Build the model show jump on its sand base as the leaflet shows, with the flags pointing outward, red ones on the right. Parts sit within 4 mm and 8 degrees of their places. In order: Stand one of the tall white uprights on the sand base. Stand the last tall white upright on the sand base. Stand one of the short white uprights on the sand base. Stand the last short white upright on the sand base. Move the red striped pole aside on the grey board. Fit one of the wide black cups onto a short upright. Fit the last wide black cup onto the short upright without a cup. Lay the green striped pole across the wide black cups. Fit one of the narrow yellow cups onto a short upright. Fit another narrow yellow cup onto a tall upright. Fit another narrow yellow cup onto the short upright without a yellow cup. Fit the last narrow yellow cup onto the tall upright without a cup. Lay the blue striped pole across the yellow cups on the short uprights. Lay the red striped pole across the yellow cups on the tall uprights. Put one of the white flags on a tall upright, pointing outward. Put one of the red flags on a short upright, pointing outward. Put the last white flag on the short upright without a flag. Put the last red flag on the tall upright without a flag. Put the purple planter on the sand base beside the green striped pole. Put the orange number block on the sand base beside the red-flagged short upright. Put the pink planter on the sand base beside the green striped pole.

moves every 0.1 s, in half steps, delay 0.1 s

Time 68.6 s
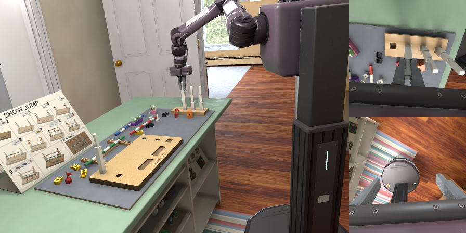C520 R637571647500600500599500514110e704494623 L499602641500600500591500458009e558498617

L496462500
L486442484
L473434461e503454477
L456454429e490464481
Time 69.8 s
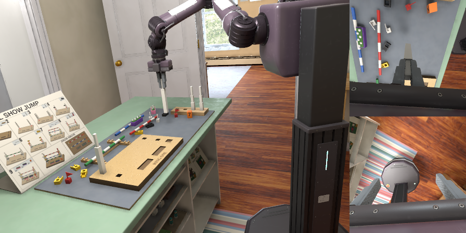C520 R638571647500600500599500514110e704494623 L471585592500600500591500458009e535489607

L433496395e427500462
L434496393
L436498394
L440508403
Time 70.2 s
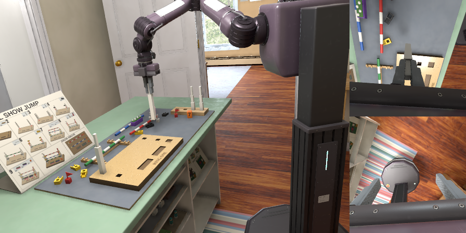C520 R637571647500600500599500514110e704494623 L459584571500600500591500458009e521490600

L450522419
L468538454
L487544486
L496534503
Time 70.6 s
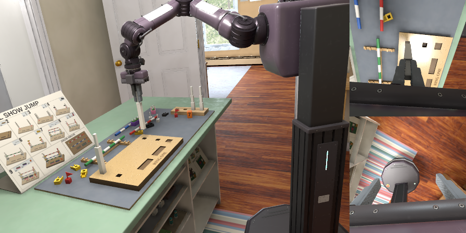C520 R637571647500600500599500514110e704494623 L448589553500600500591500458009e507495590

L500518504
L499510502
L497506501500502500500
L497506501
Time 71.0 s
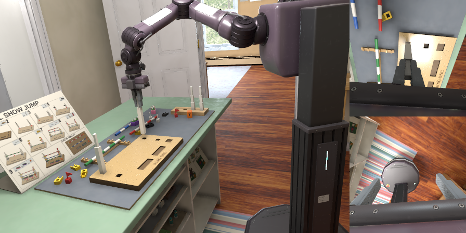C520 R638571647500600500599500514110e704494623 L449592554500600500591500458009e507496591

hold
hold
hold
hold
L497508501
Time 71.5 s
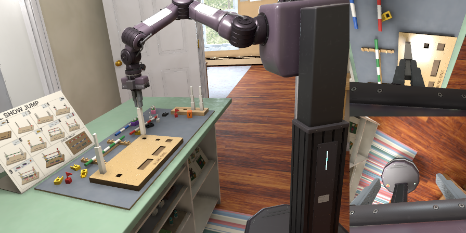C520 R637571647500600500599500514110e704494623 L449592554500600500590500457009e507496591

L496512503
L498514504
L499516502
L499516502
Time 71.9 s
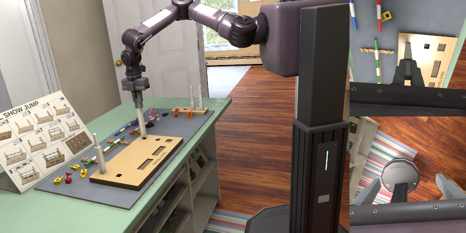C520 R637571647500600500599500514110e704494623 L449594554500600500590500457009e506497591

L497514501
L497514501
L496516503
L496516503
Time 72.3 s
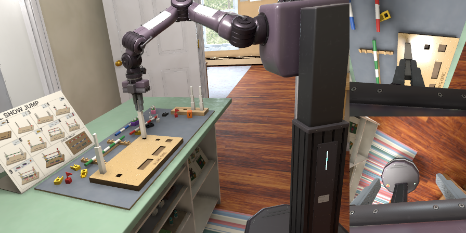C520 R637571647500600500599500514110e704494623 L449597554500600500590500457009e506499591

L496514503
L497514501
L499514502
L499514502
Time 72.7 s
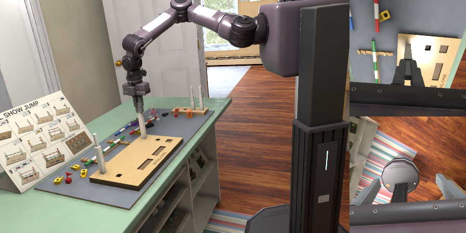C520 R637571647500600500599500514110e704494623 L449599554500600500590500457009e505500591

L497516501
L497516501
L496514503
L496514503
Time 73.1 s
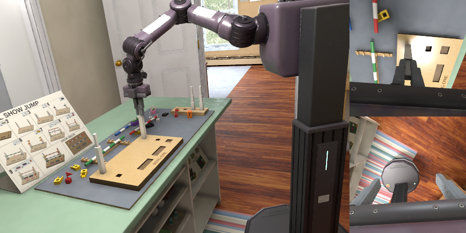C520 R637571647500600500599500514110e704494623 L449602554500600500590500457009e504501591

hold
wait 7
L497504501500500500513
hold
hold
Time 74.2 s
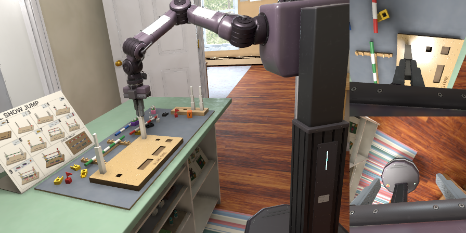C520 R637571647500600500599500514110e704494623 L449602554500600500590500457009e504501590

hold
hold
hold
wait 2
L498484504
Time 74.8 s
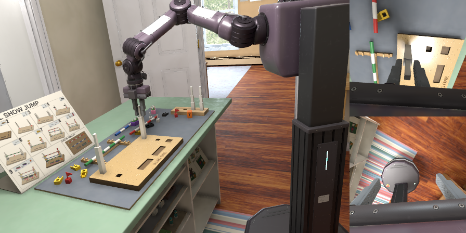C520 R637571647500600500599500514110e704494623 L449602554500600500590500457022e504501590

L499462502499500497500
L497446501
L497440501
L496462503500500500500e516464495
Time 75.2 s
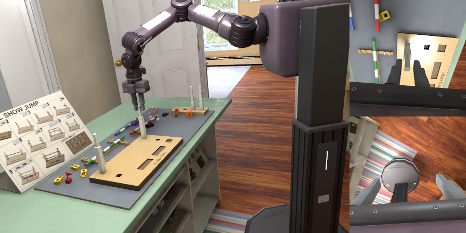C520 R637571647500600500599500514110e704494623 L449593554500600500590499457022e507496591

L497490501e510466485
L497504501500500500503e508468484
L508488515e523466499
L524458540
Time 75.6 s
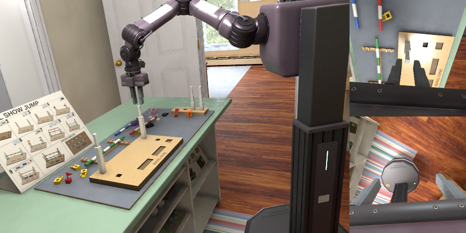C520 R637571647500600500599500514110e704494623 L449589554500600500591500458022e509489588

L545458564
L565482588
L572504599
L571510601
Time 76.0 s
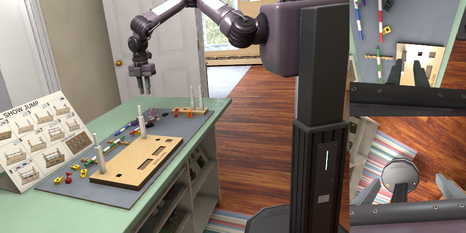C520 R638571647500600500599500514110e704494623 L461582570500600500590500457022e526485600

L573512602e593486538
L573510602
L573508602
L573508602501500498500
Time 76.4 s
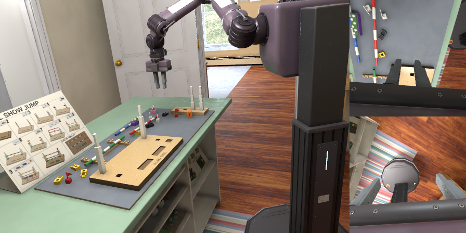C520 R637571647500600500599500514110e704494623 L477583592500600500591500458025e546483607

L573510602
L573510602
L573508602e576492497
L573508602
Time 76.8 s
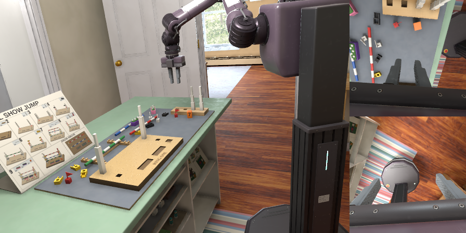C520 R637571647500600500599500514110e704494623 L494584614500600500591500458025e562483609

L568516594
L560528583
L541540560
L515546528
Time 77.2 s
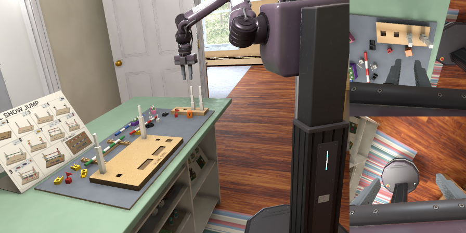C520 R638571647500600500599500514110e704494623 L509588633500600500590500457025e570486611

L499538506
L496522500
hold
L499504502
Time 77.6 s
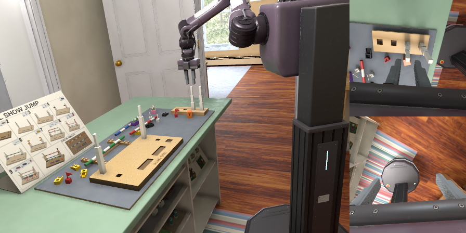C520 R637571647500600500599500514110e704494623 L510594635500600500591500458025e569489612

hold
hold
L496506503
L496516503
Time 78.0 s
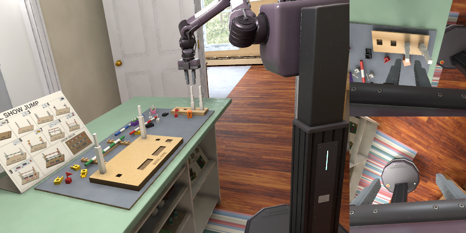C520 R638571647500600500599500514110e704494623 L510594635500600500591500457025e569489612

L498530504
L498542504e499510506
L497546505
L498546504
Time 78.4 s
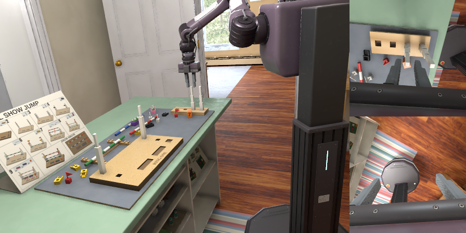C520 R638571647500600500599500514110e704494623 L510601635500600500591500458025e567492614

L496542503
L497532501
L499520502
L499510502
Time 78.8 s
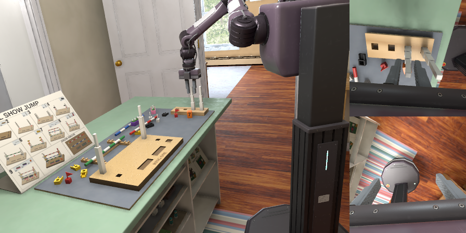C520 R637571647500600500599500514110e704494623 L510608635500600500591500458025e566496616

hold
L496504503500500500475
hold
hold
hold
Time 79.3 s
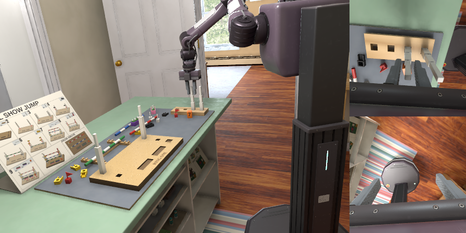C520 R637571647500600500599500514110e704494623 L510609635500600500591500458025e566496616

hold
hold
hold
hold
L497484501
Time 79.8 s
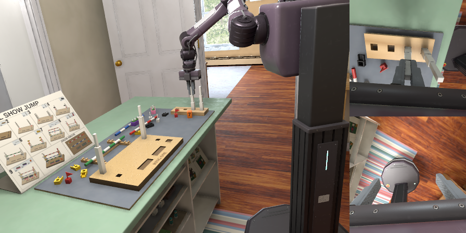C520 R637571647500600500599500514110e704494623 L510609635500600500591500458009e566496616

L496462500
L489442483
L477436461
L460454429e495464479
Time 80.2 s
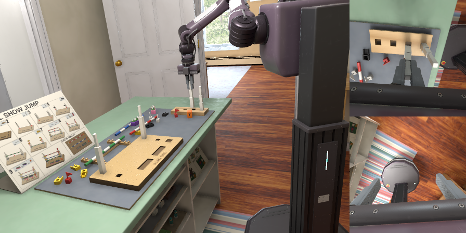C520 R638571647500600500599500514110e704494623 L508597631500600500591500457009e568490613

L446482404e477478488
L439496391e464488495
L438498391e457492496
L439496391e449494494
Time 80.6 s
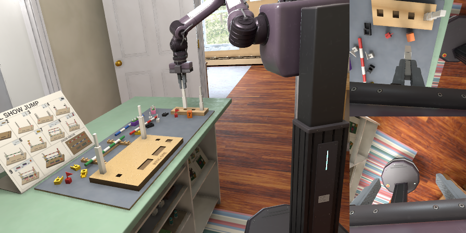C520 R637571647500600500599500514110e704494623 L496593608501600501591500457009e558487611

L441496392e444496491
L441496392e434498488
L439496391e428498483
L438496391
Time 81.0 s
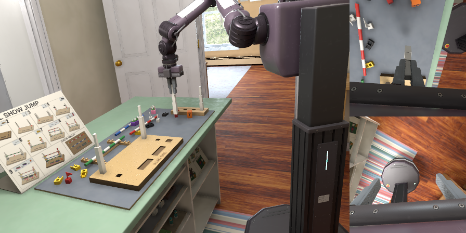C520 R638571647500600500599500514110e704494623 L483591583501600500590500457009e542487609

L438496391
L439496391
L441498392
L447508402
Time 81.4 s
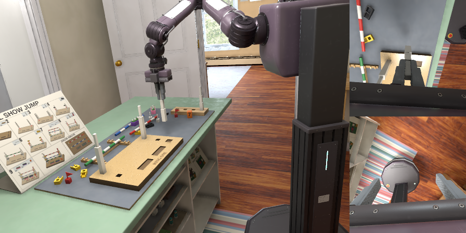C520 R637571647500600500599500514110e704494623 L470590559501600500590500457009e522489600

L455522418
L471536451e458514469
L490544485
L498534504
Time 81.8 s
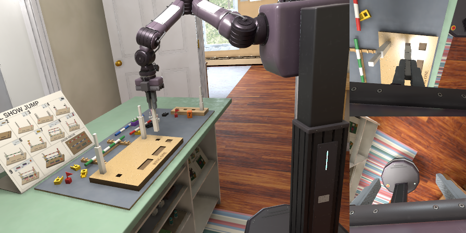C520 R637571647500600500599500514110e704494623 L464596547501600500591500457009e511493593

L498518504
L497510501
L497508501
hold
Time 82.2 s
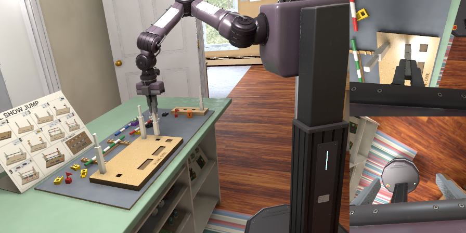C520 R637571647500600500599500514110e704494623 L464598547500600500591500457009e510494593

hold
hold
L498506504
L497510501
L496514500
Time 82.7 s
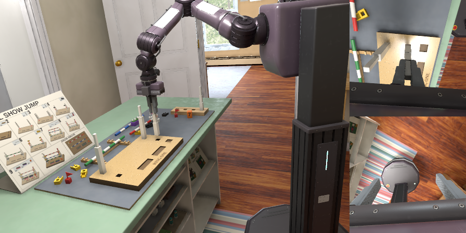C520 R637571647500600500599500514110e704494623 L465599547500600500591500457009e510494593

L496516500
L497514501
L497514501
L497514501
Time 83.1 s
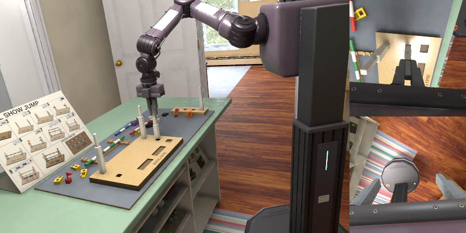C520 R637571647500600500599500514110e704494623 L464601547500600500591500458009e509495592

L497514501
L497514501
L497516501
L498516504
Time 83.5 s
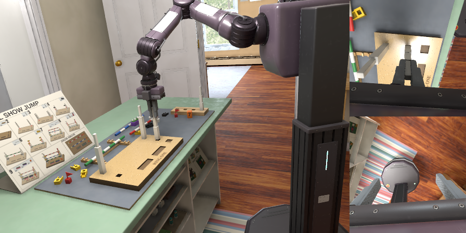C520 R637571647500600500599500514110e704494623 L464604547500600500591500458009e508497592

L498514504
L497514501
L497514501
L497516501
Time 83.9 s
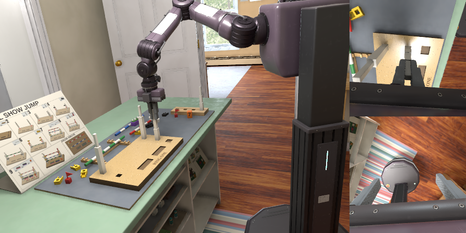C520 R638571647500600500599500514110e704494623 L464606547500600500591500457009e507498592

L496516503
L496514503
L496510503
L497508501
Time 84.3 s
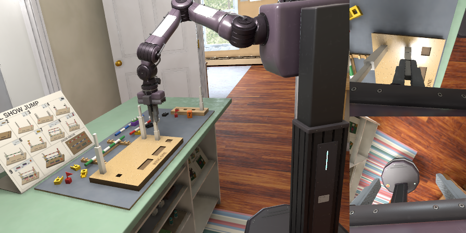C520 R637571647500600500599500514110e704494623 L464609547501600500591499458009e506499591

hold
hold
L496506503500500500513
hold
hold
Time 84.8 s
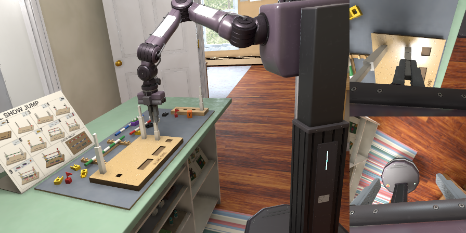C520 R638571647500600500599500514110e704494623 L464609547500600500591500458009e506499591

hold
hold
hold
hold
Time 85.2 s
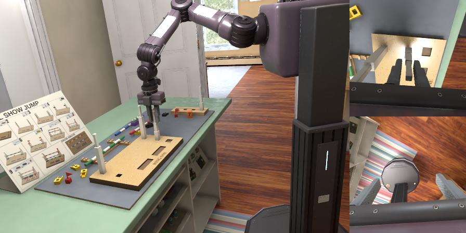C520 R637571647500600500599500514110e704494623 L464609547500600500591500457022e506499591

hold
hold
hold
L497486501
L497466501
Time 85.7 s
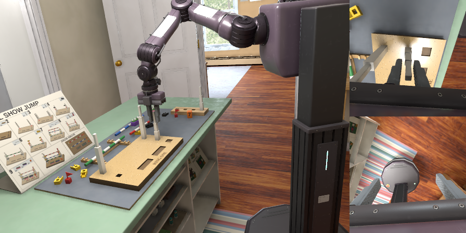C520 R637571647500600500599500514110e704494623 L464609547500600500591500457022e507498592

L498448504
L502438505500500500503e529462506
L509432518501500498500
L522434536504500497500
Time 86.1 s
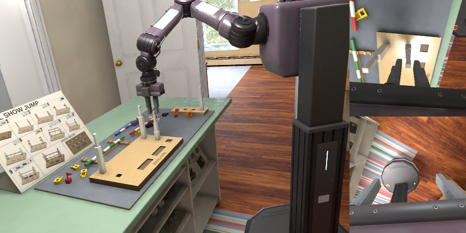C520 R637571647500600500599500514110e704494623 L465596547500600500591500457022e513491594

L543456565506500497500
L559484590509500496500
L566498602510500494500
L568502603510500494500
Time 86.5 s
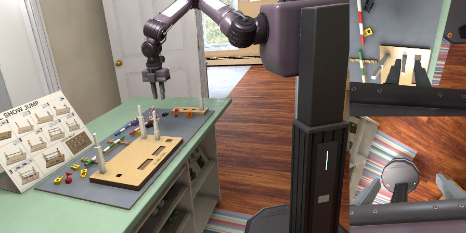C520 R638571647500600500599500514110e704494623 L476587563502600506591500457025e528485601

L569502602510500494500e585474522
L569500602510500494500
L567500601510500494500
L567500601510500494500
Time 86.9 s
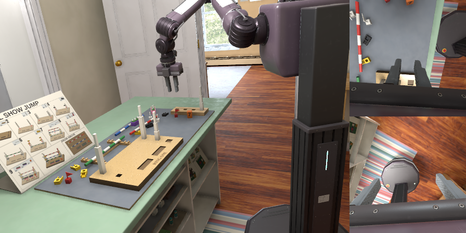C520 R637571647500600500599500514110e704494623 L489586583506599512591500458025e541482605

L566500602510500494500
L568500603510500494500e581484495
L569498602512500495500
L566500598512500495500
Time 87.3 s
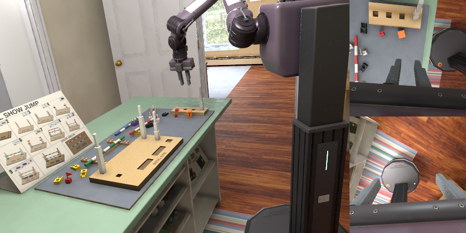C520 R637571647500600500599500514110e704494623 L507586608510597520591500458025e562479606

L558514587509500496500
L547528574506500497500
L524540544504500497500
L503542515
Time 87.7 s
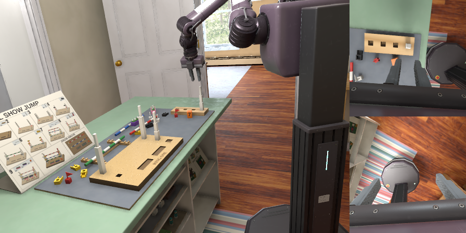C520 R638571647500600500599500514110e704494623 L519589625512596526591500458025e569483608

L495530502
L498516499
hold
hold
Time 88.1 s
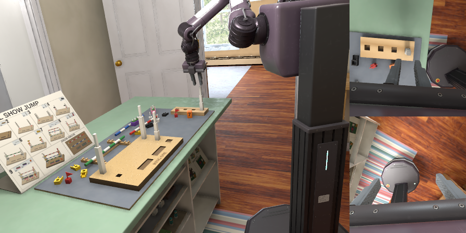C520 R637571647500600500599500514110e704494623 L519594625513596526591500458025e568485610

L496502503
hold
hold
hold
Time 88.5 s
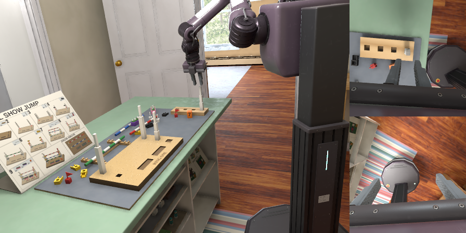C520 R637571647500600500599500514110e704494623 L519594625512596526591500458025e568485610

L499516506
L502530513e500506504
L503542515
L502548517
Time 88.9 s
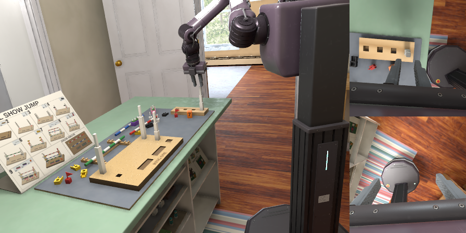C520 R638571647500600500599500514110e704494623 L520597627513596526591500458025e566487611

L503548515
L502542513
L503532508
L499520506
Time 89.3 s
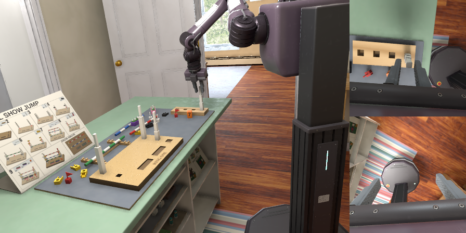C520 R637571647500600500599500514110e704494623 L521607630513596526591500458025e565492615

L498510504
L499506502
L499504502501500498475
hold
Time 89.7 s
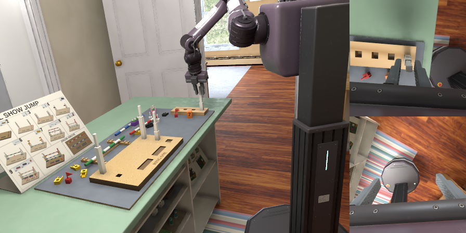C520 R637571647500600500599500514110e704494623 L521608630513596526591500458025e565493615

L496504503500500500500
hold
L497504501
hold
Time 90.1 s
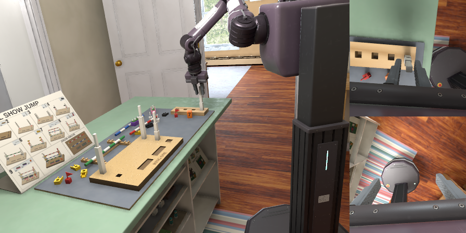C520 R637571647500600500599500514110e704494623 L521608630513595527591500458011e565493615

hold
hold
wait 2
Le505486491
Le494474486
